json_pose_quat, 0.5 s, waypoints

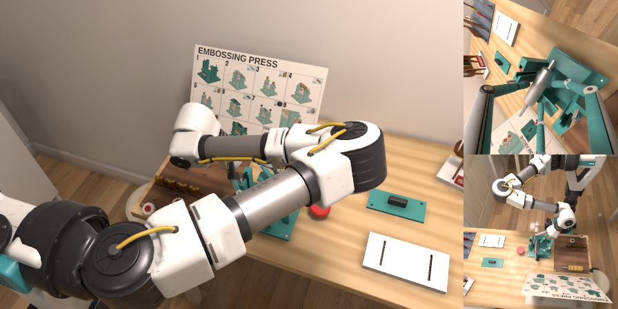R 466 -272 99, 20 -53 -82, 7 84 -53, 54, tips 0 -34 199, 29 17 199, -29 17 200. Base. Camera -126 -468 936, 59 30 -75, 35 -93 -9
{"arm": {"position": [0.466, -0.272, 0.099], "rotation": [0.109, 0.004, 0.954, -0.279], "gripper": 0.054, "thumb": [0.000, -0.034, 0.199], "index": [0.029, 0.017, 0.199], "middle": [-0.029, 0.017, 0.200]}, "base": [0.000, 0.000, 0.000]}

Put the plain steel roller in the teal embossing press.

{"arm": {"position": [0.472, -0.283, 0.081], "rotation": [0.122, 0.005, 0.943, -0.309], "middle": [-0.029, 0.016, 0.200]}}
